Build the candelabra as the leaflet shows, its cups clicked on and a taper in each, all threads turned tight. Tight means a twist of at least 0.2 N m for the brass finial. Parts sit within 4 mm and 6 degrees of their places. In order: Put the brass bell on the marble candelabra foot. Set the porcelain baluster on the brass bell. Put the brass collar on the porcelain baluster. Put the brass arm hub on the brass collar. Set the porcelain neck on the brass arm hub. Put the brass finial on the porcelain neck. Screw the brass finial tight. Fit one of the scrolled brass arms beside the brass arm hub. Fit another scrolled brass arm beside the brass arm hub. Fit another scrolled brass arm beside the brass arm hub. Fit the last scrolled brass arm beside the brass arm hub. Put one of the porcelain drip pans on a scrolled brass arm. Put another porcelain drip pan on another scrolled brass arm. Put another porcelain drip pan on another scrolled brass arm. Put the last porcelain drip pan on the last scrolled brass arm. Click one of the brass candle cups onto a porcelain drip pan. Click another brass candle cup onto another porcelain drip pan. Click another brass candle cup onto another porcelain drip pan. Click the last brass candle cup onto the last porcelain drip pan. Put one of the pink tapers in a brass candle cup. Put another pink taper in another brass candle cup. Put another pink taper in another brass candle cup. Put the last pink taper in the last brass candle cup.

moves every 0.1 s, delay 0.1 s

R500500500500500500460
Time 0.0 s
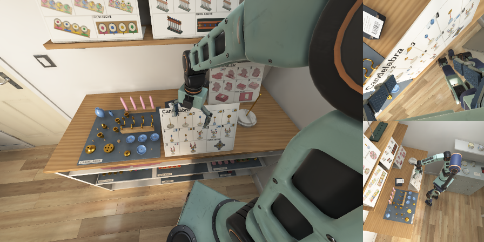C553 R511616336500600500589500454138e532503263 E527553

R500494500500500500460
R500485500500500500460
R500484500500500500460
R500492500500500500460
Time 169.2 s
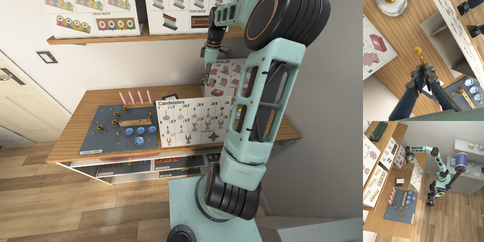C553 R539605400498600500471500404007e546518314 E493553

R542504497500518500500
R542506496500519500500
R541507496500518499500
R541508495500518499500
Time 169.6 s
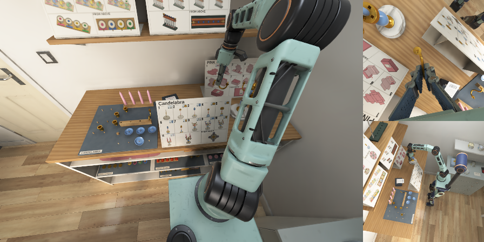C553 R558607399498600500445499417007e552519313 E493553

R541508494500518499500
R541509493500518499500
R542511493500519499500
R541512493500519500500e516508502
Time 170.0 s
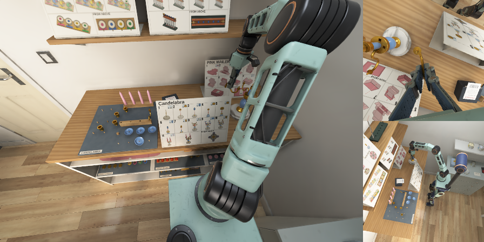C553 R576611396499600500424500435007e556520313 E493553

R541512493500518500500e517509502
R542512492500518499500e516509503
R540512492500518499500
R540512493500518499500
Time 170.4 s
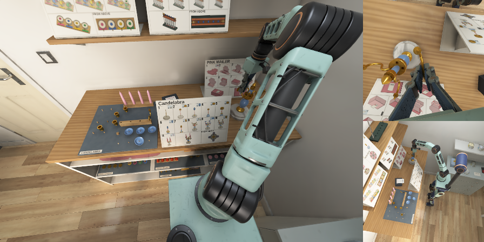C553 R594616393499600500409500459007e563524314 E493553

R539512493500518500500
R532509494500515500500
R524507495500511499500
R512504498
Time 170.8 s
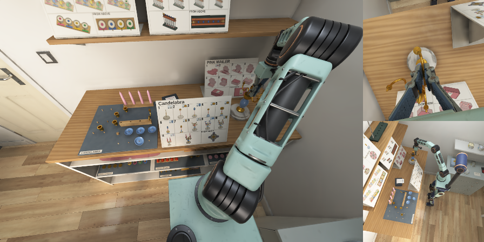C553 R610621390499600500401499484007e569529315 E493553

hold
hold
R500499499500501500500
hold
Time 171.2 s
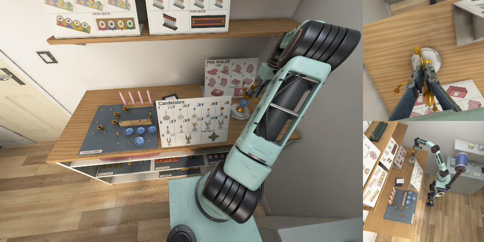C553 R614623389500600500401500489007e571530316 E493553

hold
R499503505
R499507509500499501500
R499509507
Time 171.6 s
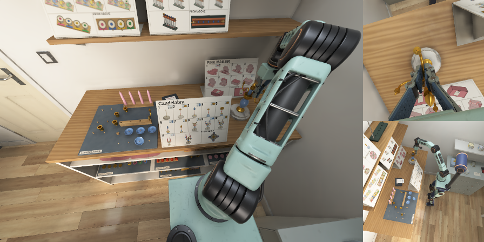C553 R614623390500600500401500490007e571531317 E493553

R499508502500500500500
R500504500
hold
hold
